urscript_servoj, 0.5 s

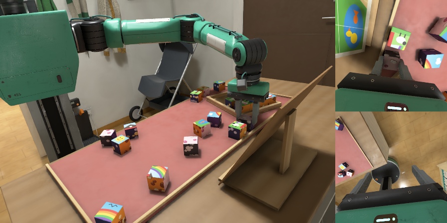R joints 116 45 -90 107 -67 102 -115, 515 -199 330, 0 0 -100, 0 -100 0, 110. L joints 82 68 -90 79 88 -83 -55, 600 565 44, -1 1 -100, -91 -41 1, 39. Torso joints 587. Base. Camera 1077 73 385, -83 38 -41, 46 88 -11
servoj([2.0222, 0.7806, -1.5715, 1.8649, -1.1681, 1.7758, -2.0149]) # right
rq_move(0) # right
servoj([1.4357, 1.1919, -1.5709, 1.3871, 1.5375, -1.4459, -0.9532]) # left
rq_move(164) # left
set_torso([0.587])
set_base([0.000, 0.000, 0.0000])

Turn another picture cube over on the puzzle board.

servoj([1.5016, 1.2074, -1.5280, 1.4191, 1.5323, -1.5554, -0.9047]) # left
rq_move(173) # left
set_base([0.000, 0.000, 0.0002])
